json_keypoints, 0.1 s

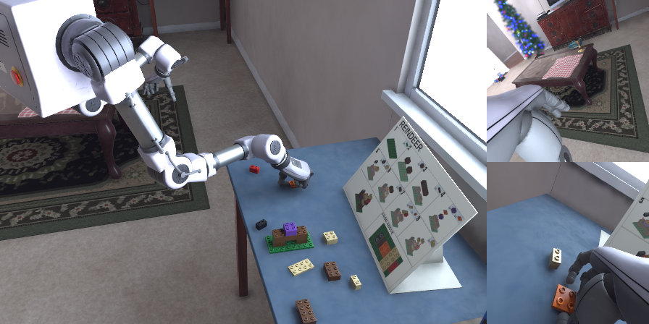R 538 -379 742, 8 10 -99, 78 -63 0, 25, tips 15 19 109, 23 74 110, 5 44 75, -11 40 67, -27 38 59. L 520 273 865, 13 1 -99, 4 -100 0, 96, tips 15 12 123, 26 -105 124, 5 -106 125, -16 -106 122, -40 -102 103. Base. Camera -391 -1037 1664, 58 56 -59, 68 -73 -2
{"right": {"points": [529.0, -390.4, 861.2, 520.6, -364.4, 742.2, 556.0, -392.8, 742.1], "thumb": [15.5, 18.6, 108.7], "index": [23.4, 74.3, 109.6], "middle": [5.0, 43.6, 74.5], "ring": [-11.3, 40.1, 66.6], "little": [-27.0, 37.5, 59.3]}, "left": {"points": [505.0, 272.3, 983.8, 522.5, 215.0, 864.7, 517.6, 330.9, 864.7], "thumb": [15.0, 12.0, 123.1], "index": [25.9, -105.4, 124.4], "middle": [5.0, -106.2, 125.3], "ring": [-16.1, -106.4, 121.7], "little": [-39.7, -102.1, 103.2]}, "base": [0.0, 0.0, 0.000]}

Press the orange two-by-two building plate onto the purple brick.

{"right": {"points": [528.6, -390.3, 856.5, 520.5, -364.3, 737.4, 555.8, -392.7, 737.4], "thumb": [15.5, 18.5, 108.7], "index": [23.6, 73.9, 109.5], "middle": [5.0, 43.6, 74.7], "ring": [-11.5, 39.7, 66.1], "little": [-27.0, 37.6, 59.2]}, "left": {"points": [505.0, 272.4, 983.8, 522.5, 215.1, 864.7, 517.6, 331.0, 864.7]}, "base": [-0.1, -0.2, 0.000]}
